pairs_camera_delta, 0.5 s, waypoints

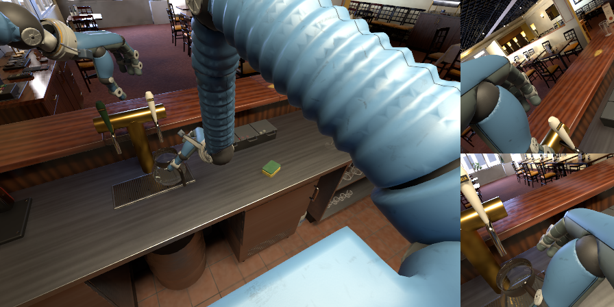R -210 -2 900, -70 40 58, 23 -64 73, 141, tips 26 -9 198, 37 158 200, 7 158 200, -22 159 194. L -350 -247 727, 7 46 89, -20 88 -43, 88, tips 26 -18 198, 37 -132 200, 7 -132 200, -22 -132 194. Camera 850, 0 -76 -66

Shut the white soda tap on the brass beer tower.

R: position x=+11 y=+7 z=-25 rotation rx=-0.6 ry=-0.6 rz=-0.2 grip=+1 thumb thumb_x=+0 thumb_y=-1 thumb_z=+0 index index_x=+0 index_y=+0 index_z=+0 middle middle_x=+0 middle_y=+0 middle_z=+0 ring ring_x=+0 ring_y=+0 ring_z=+0 | L: position x=-1 y=+3 z=-8 rotation rx=-0.8 ry=+0.1 rz=+0.1 grip=+1 thumb thumb_x=+0 thumb_y=+0 thumb_z=+0 index index_x=+0 index_y=+0 index_z=+0 middle middle_x=+0 middle_y=+0 middle_z=+0 ring ring_x=+0 ring_y=+0 ring_z=+0
